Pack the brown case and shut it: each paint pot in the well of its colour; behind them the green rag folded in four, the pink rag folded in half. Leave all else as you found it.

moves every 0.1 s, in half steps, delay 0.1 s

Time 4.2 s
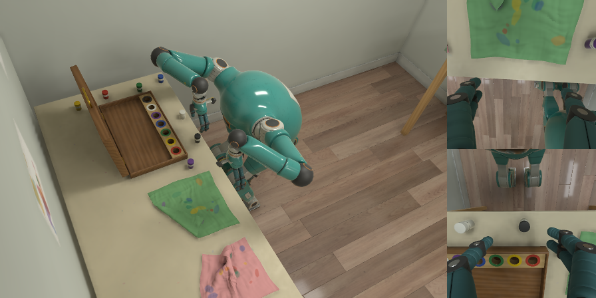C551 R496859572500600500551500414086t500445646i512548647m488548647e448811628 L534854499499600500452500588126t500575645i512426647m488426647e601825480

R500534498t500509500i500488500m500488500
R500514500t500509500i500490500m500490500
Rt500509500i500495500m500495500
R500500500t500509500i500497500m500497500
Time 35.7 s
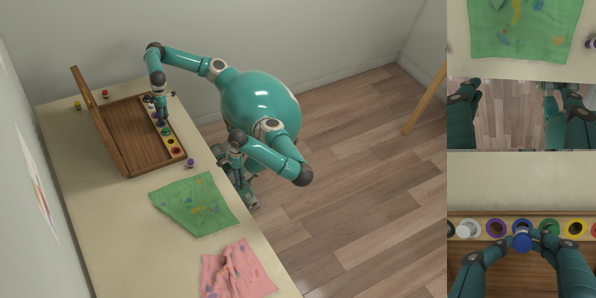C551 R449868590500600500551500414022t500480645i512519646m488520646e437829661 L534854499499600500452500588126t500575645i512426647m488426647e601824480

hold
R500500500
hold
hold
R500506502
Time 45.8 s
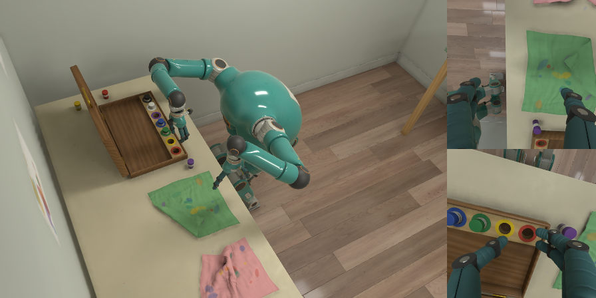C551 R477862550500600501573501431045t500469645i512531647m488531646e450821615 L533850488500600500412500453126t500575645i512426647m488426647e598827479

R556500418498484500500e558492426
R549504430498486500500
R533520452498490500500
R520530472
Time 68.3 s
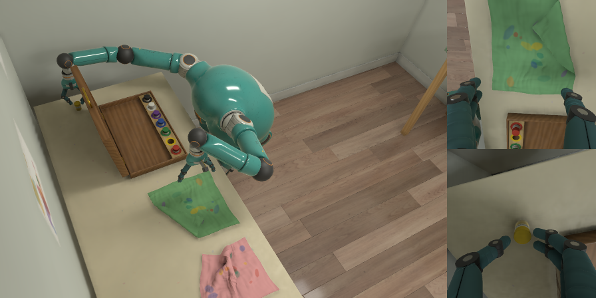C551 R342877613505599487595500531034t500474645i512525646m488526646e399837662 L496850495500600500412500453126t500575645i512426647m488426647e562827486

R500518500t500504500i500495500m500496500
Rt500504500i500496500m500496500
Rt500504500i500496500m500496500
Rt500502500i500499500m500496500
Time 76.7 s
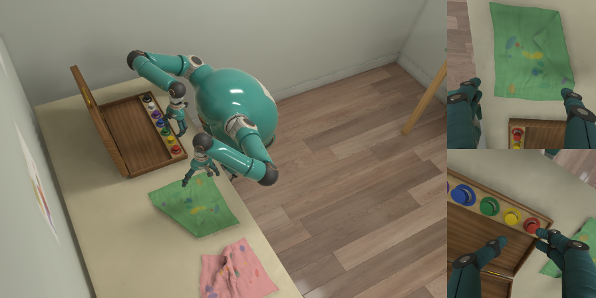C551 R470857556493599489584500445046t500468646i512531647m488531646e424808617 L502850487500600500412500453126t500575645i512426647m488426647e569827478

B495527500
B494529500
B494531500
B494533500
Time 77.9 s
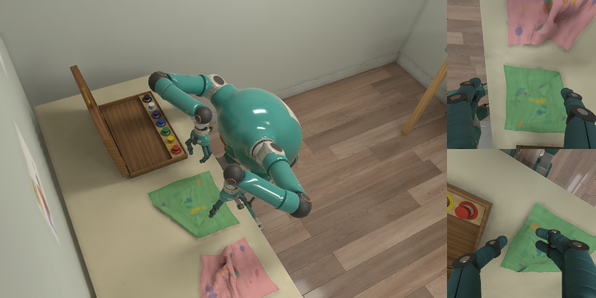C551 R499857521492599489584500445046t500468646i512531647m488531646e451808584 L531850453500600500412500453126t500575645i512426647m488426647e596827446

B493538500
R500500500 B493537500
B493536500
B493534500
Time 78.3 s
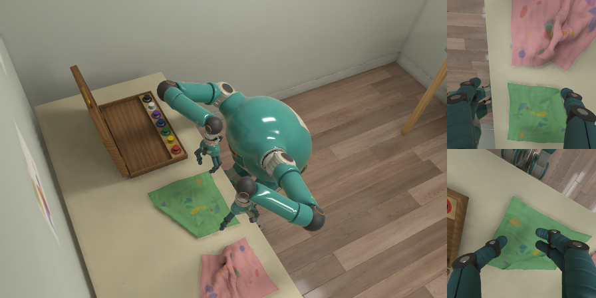C551 R509857508492599489584500446046t500468646i512531647m488531646e462808571 L542850440500600500412500452126t500575645i512426647m488426647e606827433

B493532500
B494530500
B495528500
B495526500
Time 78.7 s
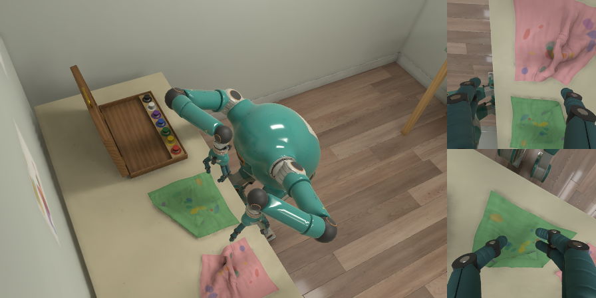C551 R518857498492599489584500445046t500468646i512531647m488531646e471808560 L551850430500600500412500453126t500575645i512426647m488426647e616827422

B495523500
B496520500
B497517500
B497514500
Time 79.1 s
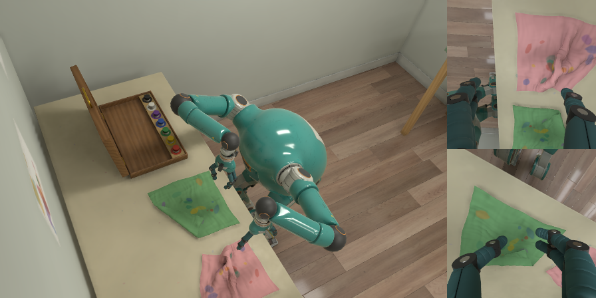C551 R525857489492599489584500445046t500468646i512531647m488531646e479808550 L558850421500600500412500453126t500575645i512426647m488426647e624827413

B498510500
B499507500
hold
hold
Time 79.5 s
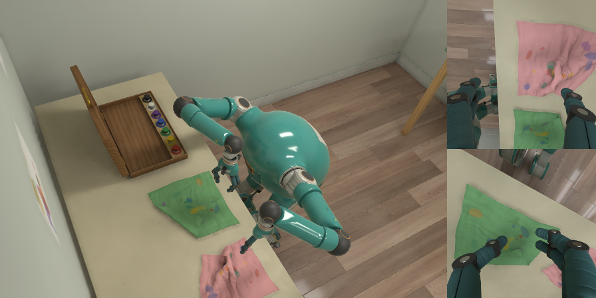C551 R527857487492599489584500445046t500468646i512531647m488531646e481808548 L560850419500600500412500453126t500575645i512426647m488426647e626827410

hold
hold
hold
hold
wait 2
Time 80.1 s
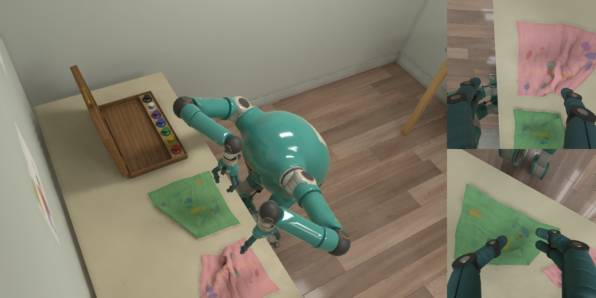C551 R527857487492599489584500445046t500468646i512531647m488531646e481808548 L559850419500600500412500452126t500575645i512426647m488426647e626827410

L501500498
L501502498500498502500
L501502498502498501500
L501502498502498501500
L503504495502496501500
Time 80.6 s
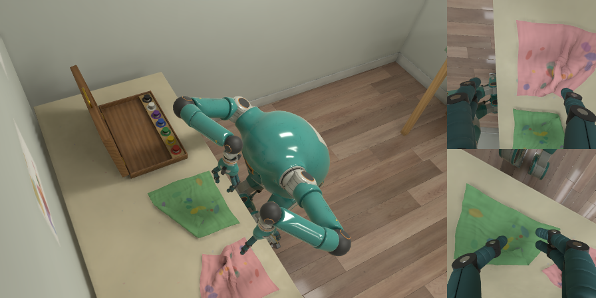C551 R527857487492599489584500445046t500468646i512531647m488531646e481808548 L560851418499600501413500451126t500575645i512426647m488426647e626827410

L503506495502496501500
L503506495503496503500e503512497
L501506496503496503500e505516497
L500506494505496503500e503514497
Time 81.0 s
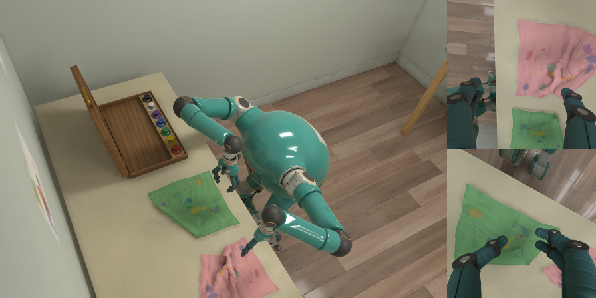C551 R527857487492599489584500445046t500468646i512531647m488531646e481808548 L560852417497600503414499449126t500575645i512426647m488426647e628829410

L500508494505496503500
L500508494505496503500
L499510496507496502500e503518495
L497512497507496504500e500524494
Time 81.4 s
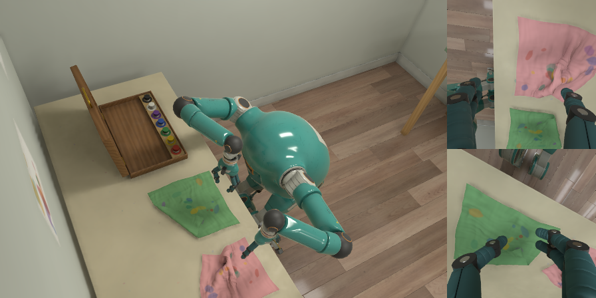C551 R527857487492599489584500445046t500468646i512531647m488531646e481809548 L560853416495600507416500446126t500575645i512426647m488426647e629831410

L495512495508498506500e500526494
L493514498509498504500e499522494
L489514499509498504500e494522493
L487516499509498504500e494524493
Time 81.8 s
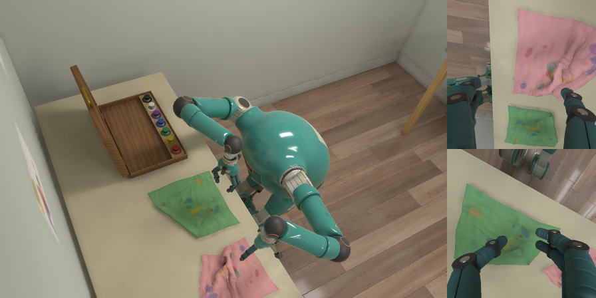C551 R527857487492599489584500445046t500468646i512531647m488531646e481808548 L559856415491599514417501444126t500575645i512426647m488426647e628838408

L486516501510498506500e490528492
L483516504510500506500e490526492
L479516505511502503500e485526491
L475514508511502503500e481526490
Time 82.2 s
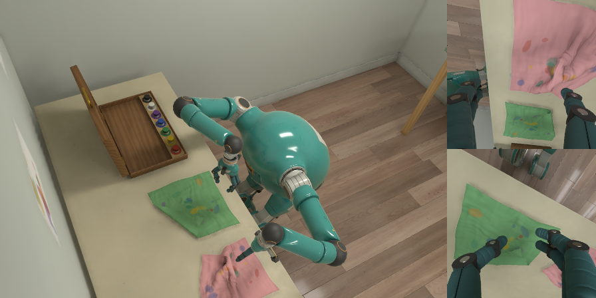C551 R527857487492599489584500445046t500468646i512531647m488531646e481808548 L555860416488597521417502444126t500575645i512426647m488426647e625843406

L472516511511504503500e475524490
L468514514509506504500e470524489
L465512517509506504500e468522489
L464510519509506504500e467520492
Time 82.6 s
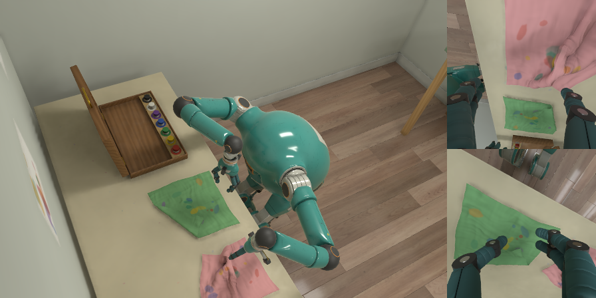C551 R527857487492599489584500445046t500468646i512531647m488531646e481808548 L548863420487595529415504447126t500575645i512426647m488426647e619848404

L462510522511508501500e463518491
L461506524509510502500e459510492
L459506527507510502500e457512492
L458502529504510501500
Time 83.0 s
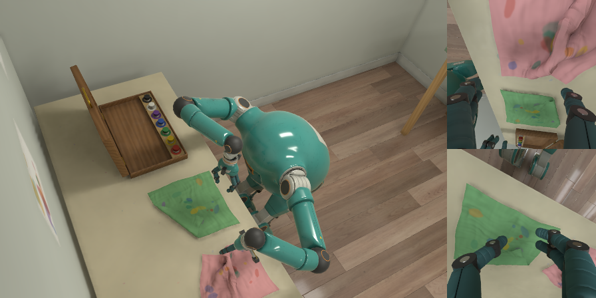C551 R527857487492599489584500445046t500468646i512531647m488531646e481809548 L541864424488593536412506453126t500575645i512426647m488426647e613850403

L458500531504510499500
L459496533502510500500e450496496
L461496532502510500500e456486499
L462494530500510498500e459480500
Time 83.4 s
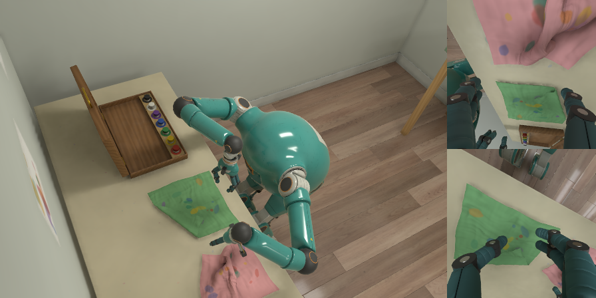C551 R527857487492599489584500445046t500468646i512531647m488531646e481808548 L532864431491592538409508460126t500575645i512426647m488426647e601851402

L464494528495508497500e457482500
L465492525493504498500e459478502
L468490520493502496500e460472504
L471488517491502496500e460470506
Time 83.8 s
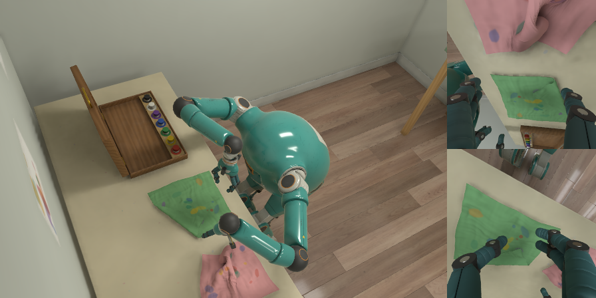C551 R527857487492599489584500445046t500468646i512531647m488531646e481809548 L525863437495593536407509464126t500575645i512426647m488426647e592846402

L473490517489500497500e467468506
L475490515487498497500e471464507
Re500498502 L478490512487498497500e473464509
L480488509487498497500e478466510
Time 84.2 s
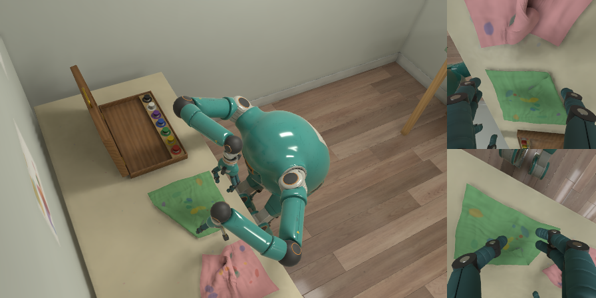C551 R527856487492599489584500445046t500468646i512531647m488531646e481808548 L519860440498596527407509463126t500575645i512426647m488426647e584839404

L481488507487498497500e478462512
L483486504487496497500e480464511
L486486503487496499500e484468510
L488486503487496499500e488464511
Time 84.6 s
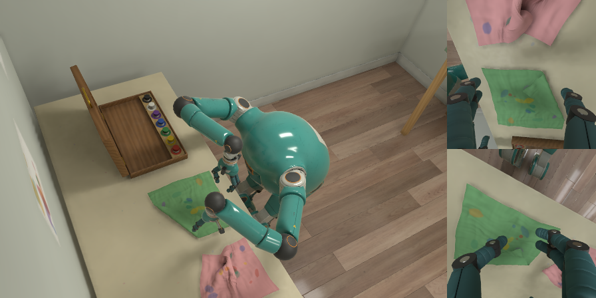C551 R527856487492599489584500445046t500468646i512531647m488531646e481808548 L515857442500599517409507460126t500575645i512426647m488426647e578829407

L490488502487496499500e488468511
L490488500487496499500e490472511
L492488500490496500500e492474510
L494488500492496500500e494476510
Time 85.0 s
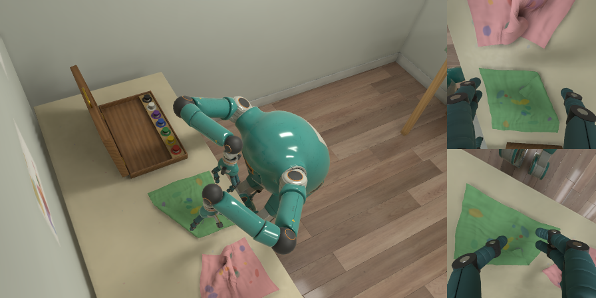C551 R527857487492599489584500445046t500468646i512531647m488531646e481808548 L513855442500600508410504457126t500575645i512426647m488426647e576823409

L495488497492496500500e494476510
L495490497492496500500e498482507
L496492499494498500500e498484507
L498494499494498500500e497490505
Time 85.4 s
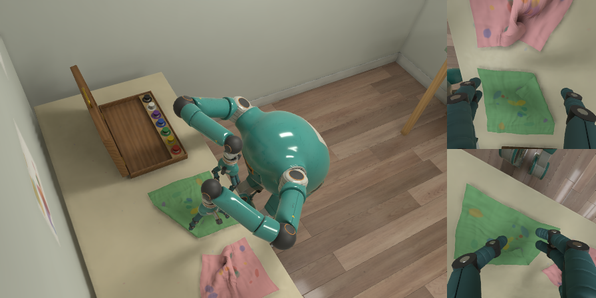C551 R527857487492599489584500445046t500468646i512531647m488531646e481808548 L512853441500600503411501454126t500575645i512426647m488426647e576820410

Le499490504
L500496500498498500500
hold
L500500498498500500500
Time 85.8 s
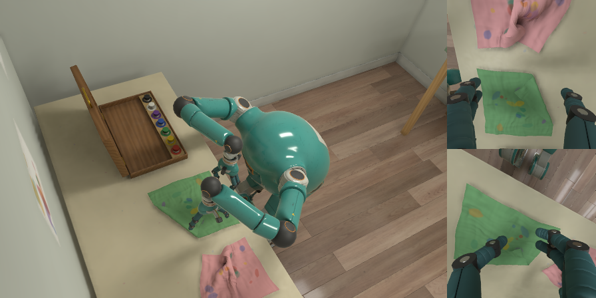C551 R527857487492599489584500445046t500468646i512531647m488531646e481808548 L512852441500600500412500453126t500575645i512426647m488426647e575817411

hold
hold
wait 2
L499500502
L497500503
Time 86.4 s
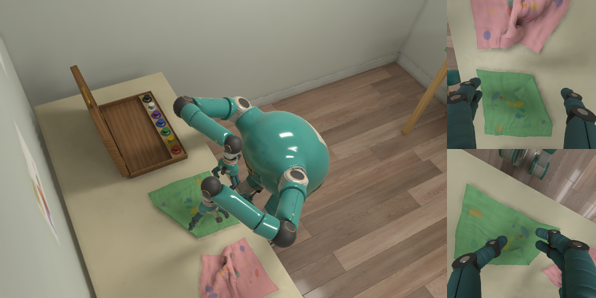C551 R527857487492599489584500445046t500468646i512531647m488531646e481808548 L511852441500600500412500453126t500575645i512426647m488426647e575817411

L495500503
L497500503
hold
L500500500
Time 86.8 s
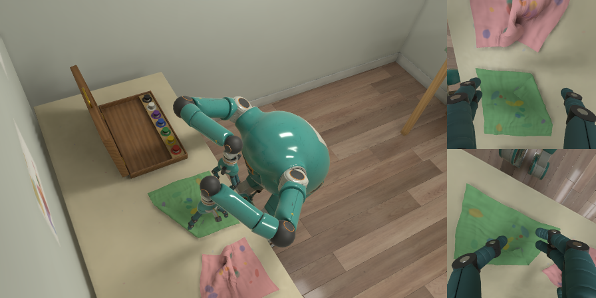C551 R527857487492599489584500445046t500468646i512531647m488531646e481808548 L511852441500600500412500453126t500575645i512426647m488426647e574817412

hold
R500500500500498500500 L499502502t500495500i500505500m500505500
R498502499500494500500 L493510512
R498504499502488501500 L485520524t500495500i500505500m500505500
R495504497502478501500 L477532541t500496500i500504500m500504500
R493506496502472501500 L470542553t500496500i500505500m500505500
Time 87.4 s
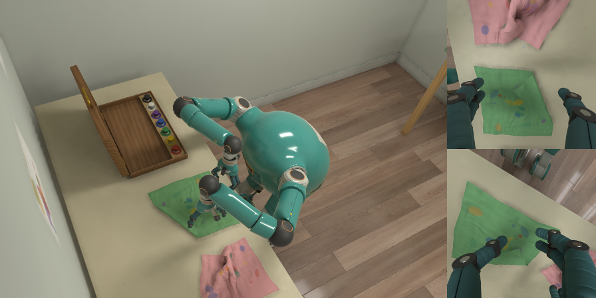C551 R527857487493599489587501451046t500468646i512531647m488531646e480810548 L508855445500600500412500453121t500569646i512432647m488432647e570818413

R490506494502468501500 L470554553i500504500m500504500
R492508494504466501500 L474560546t500497500i500504500m500504500
R492508494504464501500 L484556529i500504500m500504500
R492508494504464501500 L493546512t500497500i500504500m500504500e490512500
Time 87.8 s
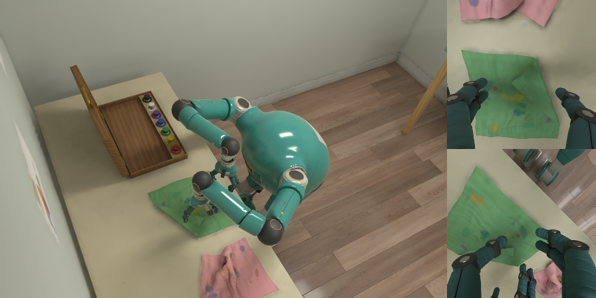C551 R525858486494599490596503471046t500468646i512531647m488531646e479812547 L503865455500600500412500453112t500566646i512437647m488437647e564821415

R492508494503466503500 L497530505t500497500i500504500m500504500e501504498
R492508494503466503500 L500512500t500497500i500504500m500504500
R492508494504464501500 Lt500497500i500504500m500504500
R492506494504464501500 L500500500t500497500i500504500m500504500
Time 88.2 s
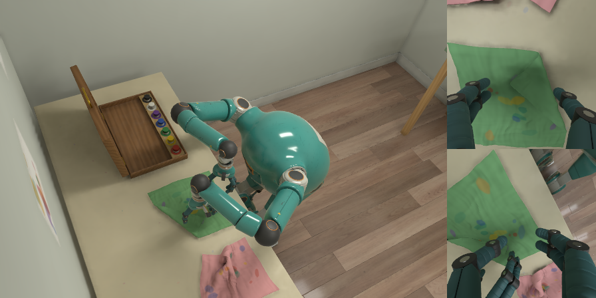C551 R523860484495599491600505498046t500468646i512531647m488531646e478816546 L502872457500600500412500453103t500562646i512442647m488442647e562823414

R493506496503466503500 Lt500497500i500504500m500504500
R493508496503466503500 Lt500497500i500504500m500504500
R492508494504466501500e499508496 Lt500496500i500504500m500504500
R492510494504468501500 Li500504500m500504500
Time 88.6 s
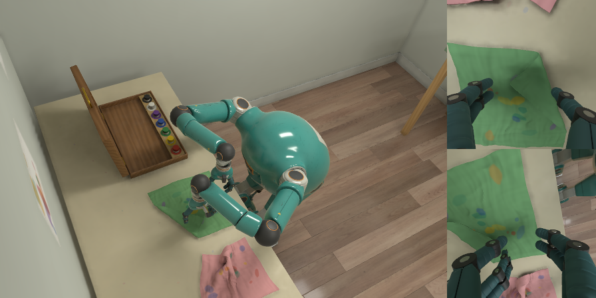C551 R522862483496600493597506524046t500468646i512531647m488531646e478819544 L502872457500600500412500453095t500558646i512446647m488446647e563823414

R493518496502472501500 Lt500496500i500504500m500504500
R495528497502480501500 Lt500496500i500505500m500505500
R498538499500488502500 Lt500496500i500505500m500505500
R500540500500492500500 Lt500496500i500505500m500505500
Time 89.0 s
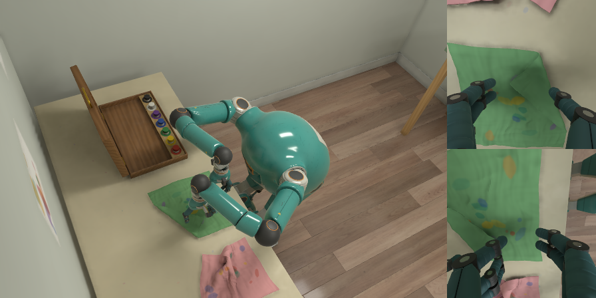C551 R520866482496600495590506544046t500468646i512531647m488531646e477822543 L502872457500600500412500453086t500554646i512451647m488451647e563823414

R500528500 Lt500496500i500505500m500505500
R500514500 Lt500496500i500505500m500505500
Lt500496500i500505500m500505500
Lt500496500i500505500m500505500
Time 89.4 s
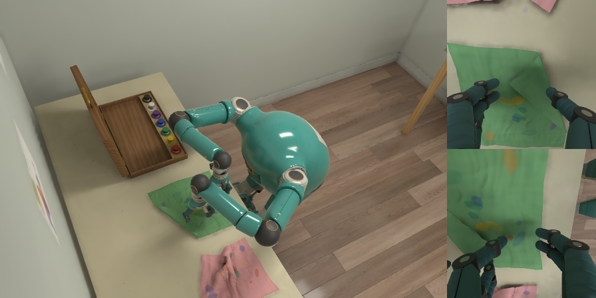C551 R520872482497600494588506547046t500468646i512531647m488531646e476826543 L502872457500600500412500453074t500548646i512457647m488457647e563823414

Lt500496500i500505500m500505500
Lt500496500i500505500m500505500
Lt500496500i500505500m500505500
Lt500496500i500505500m500505500
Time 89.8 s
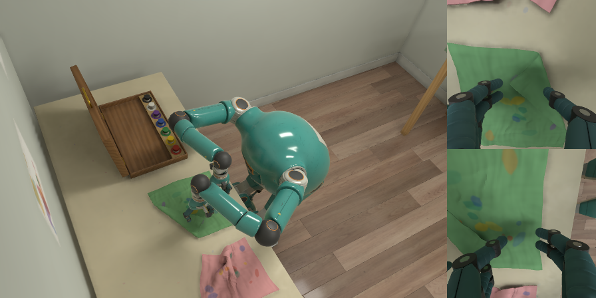C551 R520872482497600494588506547046t500468646i512531647m488531646e476826543 L502872457500600500412500453065t500544646i512462647m488462647e563823414

Lt500496500i500505500m500505500
Lt500495500i500505500m500505500
Lt500495500i500505500m500505500
Lt500495500i500505500m500505500
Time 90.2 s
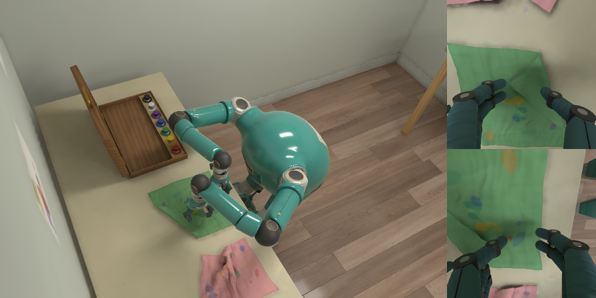C551 R520872482497600494588506547046t500468646i512531647m488531646e476826543 L502872457500600500412500453055t500540646i512468647m488468647e563823414

Lt500495500i500505500m500505500
Lt500495500i500506500m500506500
Lt500494500i500506500m500506500
Lt500494500i500506500m500506500
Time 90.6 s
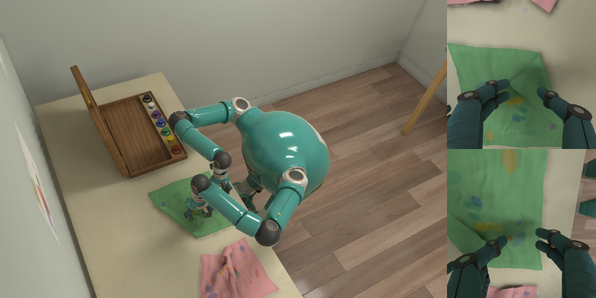C551 R520872482497600494588506547046t500468646i512531647m488531646e476826543 L502872457500600500412500453043t500534646i512474647m488474647e563823414

Lt500494500i500506500m500506500
Lt500494500i500506500m500506500
Lt500494500i500506500m500506500
Lt500494500i500506500m500506500
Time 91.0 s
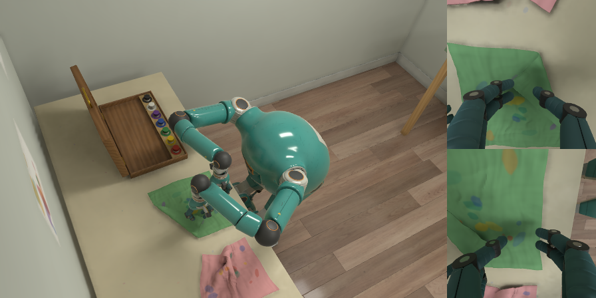C551 R520872482497600494588506547046t500468646i512531647m488531646e476826543 L502872457500600500412500453028t500526646i512481647m488481647e563823414

Lt500494500i500506500m500506500
Lt500494500i500506500m500506500
Lt500494500i500506500m500506500
Lt500494500i500506500m500506500
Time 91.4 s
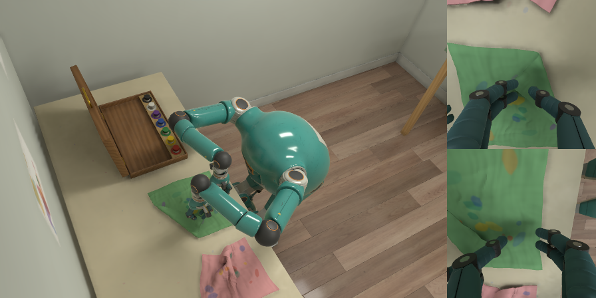C551 R520872482497600494588506547046t500468646i512531647m488531646e476826543 L502872457500600500412500453014t500519646i512488647m488488647e563823414

Lt500494500i500506500m500506500
R500502500 Lt500494500
R500514500 L500512500t500494499
R500528500 L500528500t500494499
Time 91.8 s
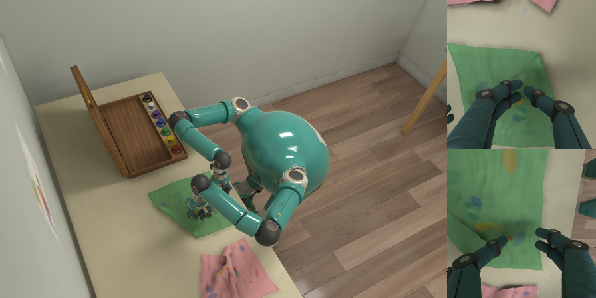C551 R520872482497600494588506547046t500468646i512531647m488531646e476826543 L502872457500600500412500453000t500512646i512494647m488494647e563823414

R500540500 L500540498t500497499i500503499m500503499
R500544500e496520501 L500544500t500495498i500505498m500505498
R500542500e496514501 L500544500
R500536500e496514501 L500538500t500498499i500503499m500503499
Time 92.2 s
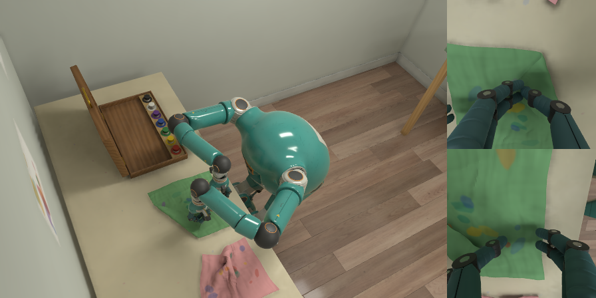C551 R520881482496600495588506547046t500468646i512531647m488531646e475831543 L502881457500600500412500453000t500507645i512497646m488497646e562827413

R500526500e498516499 L500524500i500501499m500501499
R500512500 L500510500i500503499m500503499
L500506500t500496498i500504498m500504498
Li500504499m500504499
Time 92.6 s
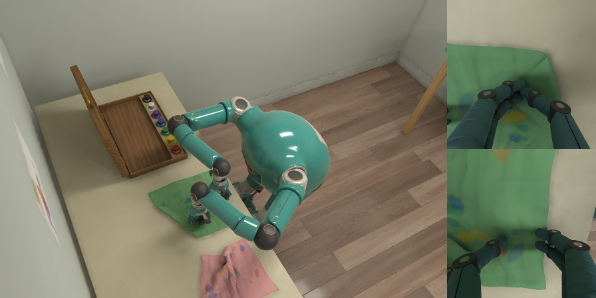C551 R520884482497600495588505547045t500468646i512530645m488530646e474832543 L502885457500600500412500453000t500507645i512498646m488498646e562828413

Ri500502502m500502501
R498510499
hold
Ri500503503m500503501
R498510499
R498508499m500503501 L497504495
Rm500503501 L488504484
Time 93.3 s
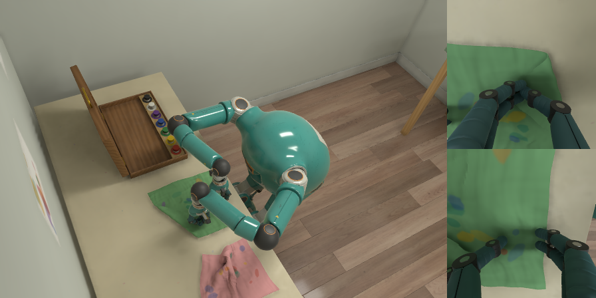C551 R520884482497600495588505547045t500468646i512530646m488530647e474832543 L502885457500600500411500454000t500506644i512499646m488499646e562828413

Ri500504502 L479506472
L471506460
L468506452
Ri500504502 L465506449
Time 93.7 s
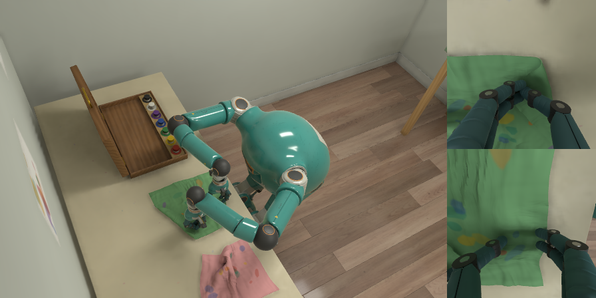C551 R520884482497600495588505547046t500468646i512530647m488531647e474832543 L497885449500600500411500453000t500506644i512499646m488498646e561829413

L467506451
L471506458
Ri500505502 L478506468
L489506482
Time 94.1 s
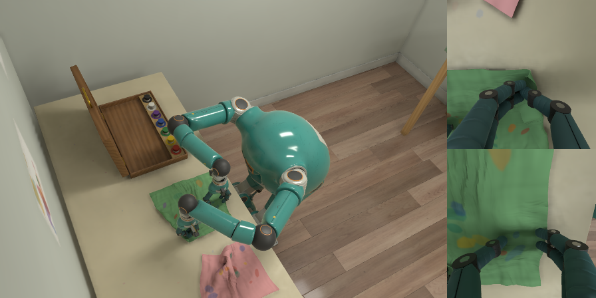C551 R520884482497600495588505547046t500468646i512530647m488531647e474832543 L491885442500600500411500453000t500506644i512499646m488498646e560830414

Rm500501500 L496506491
hold
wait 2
R498508500i500506502 L499502496
R498492500 L499488496t500500499i500499500m500499500
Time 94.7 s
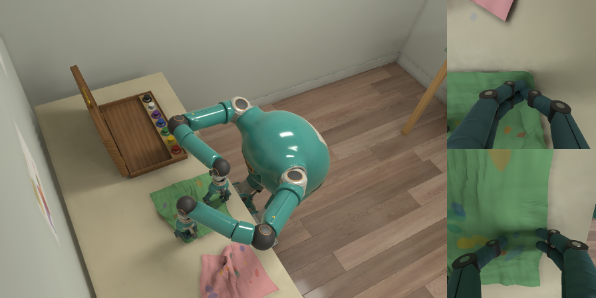C551 R520884482497600495588505547046t500468646i512530647m488531647e474832543 L490885441500600500411500454000t500506644i512499646m488498646e559830414

R496474501m500501499 L501472498t500511501i500486501m500487501
R483458506i500502500m500500499 L514454505t500521501i500476501m500480500
R465456517500500500500i500497499m500499500 L532450513t500523501i500473500m500476500
R442468531502500500500i500496498 L552462520m500480500
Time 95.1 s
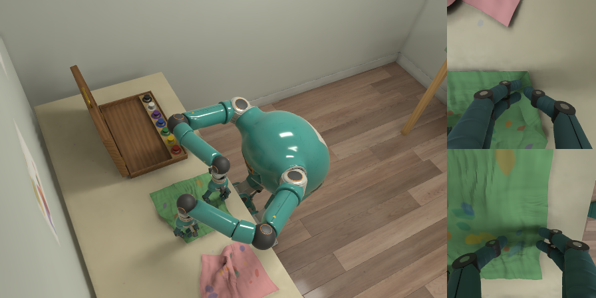C551 R518879483497600495588505547049t500468646i512535648m488532646e474830544 L491880440500600500412500453010t500516645i512488647m488489647e560828414

R422484542504500499500 L568476524t500508500
R409492548505500497500i500498499 L564484523
R405492550e470504578 L550488518e535486491
R405492550504500499500e476500576 L530494511
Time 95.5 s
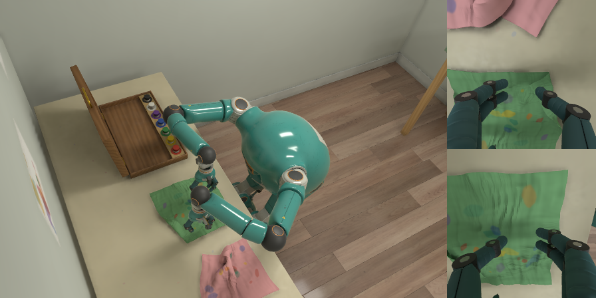C551 R503874491498600497588503547046t500468646i512531647m488531647e468830557 L504873445499600499412499453045t500532645i512470646m488470647e569825411

R411492547504500499500e483500566 L514496505
R425494537504500499500
R445496528504500499500 L500502500
R469496516
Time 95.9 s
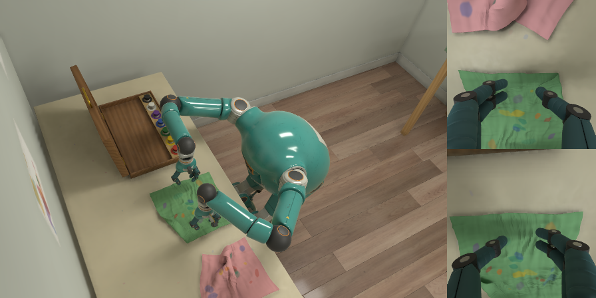C551 R483872503500600499588501547046t500468646i512531647m488531647e463831574 L508872447500600500412500453046t500532646i512470646m488469647e572824410

R487498507
hold
hold
hold
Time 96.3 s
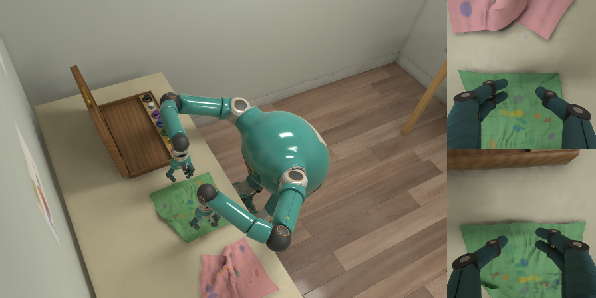C551 R480872504500600500588500547046t500468646i512531647m488531647e463831575 L508872447500600500412500453046t500532646i512470646m488469647e572824410

R503516495 L497516503t500498500i500501500m500501500
R504532491 L496532507t500495499i500503500m500504500
R504542491 L496542507t500499500i500501500m500501500
R502542493 L495544505t500496499i500503500m500504499
